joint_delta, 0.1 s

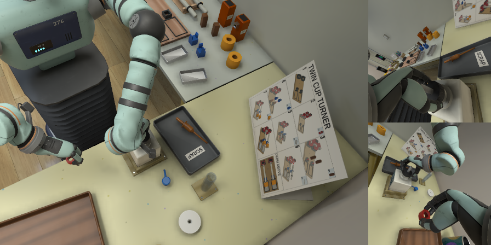R joints 108 76 -90 120 -105 53 -166, 483 -131 246, 0 1 -100, 72 69 1, 17, tips 13 23 104, 18 54 106, 4 53 105. L joints 119 22 -120 67 -88 119 -40, 496 85 155, 0 0 -100, 64 -77 0, 37, tips 13 -13 104, 18 -64 105, 3 -62 105. Torso joints 218. Base. Camera 842 -106 973, -33 36 -87, 59 80 10

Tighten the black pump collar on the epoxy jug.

R500500500500500500500485t501508498i500494498m500497499 L523499495555461455438485t502475494i500517496m501509498 B500500500
